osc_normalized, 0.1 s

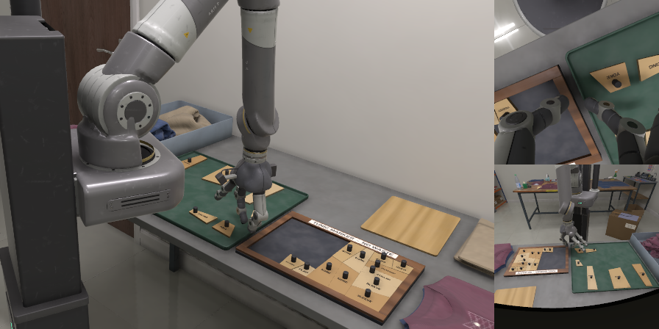R 419 90 67, 0 2 -100, 5 100 2, 22, tips 0 -24 176, 30 125 157, 0 21 178, -30 125 157. Base. Camera -195 -849 713, 49 77 -40, 86 -51 8

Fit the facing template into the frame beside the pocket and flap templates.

[-0.049, 0.128, 0.000, 0.012, 0.001, 0.066, 0.70, 0.000, 0.000, 0.000, 0.000, 0.000, 0.000, 0.000, 0.000, 0.000, 0.000, 0.000, 0.000, 0.000, 0.000, 0.000]
